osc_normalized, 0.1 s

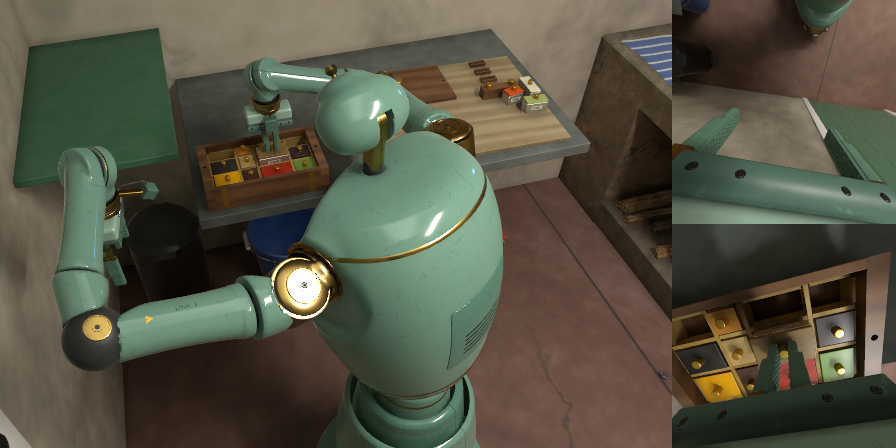R 579 -178 89, 0 0 -100, -58 -82 0, 12. L 455 348 228, 0 0 -100, -76 65 0, 110. Base. Camera -369 694 1124, 45 -53 -72, -77 -63 -2

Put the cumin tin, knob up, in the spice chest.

[0.000, 0.005, -0.032, 0.000, 0.000, 0.000, 1.00, 0.000, 0.000, 0.000, 0.000, 0.000, 0.000, -1.00, 0.000, 0.000, 0.000]
